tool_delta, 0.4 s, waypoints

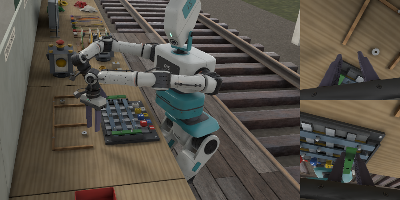R -197 839 1715, 50 85 18, -34 0 94, 25. L -210 854 1399, 1 100 0, -78 1 62, 42. Base. Camera 953, 3 44 90, 100 -7 0

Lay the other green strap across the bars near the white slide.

R498502510496498494475 L506503500500501497500 B500500500
